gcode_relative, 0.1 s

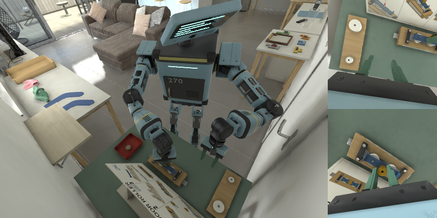R 559 -7 78, 1 -1 -100, -36 93 -1, 25. L 521 205 127, 34 -15 -93, -41 -91 0, 50. Base. Camera 891 150 877, -65 -25 -72, -27 96 -9

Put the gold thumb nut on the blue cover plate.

T1 G91 G1 X0.0 Y0.1 Z-2.3 A0.0 B0.0 C0.0 S0.0
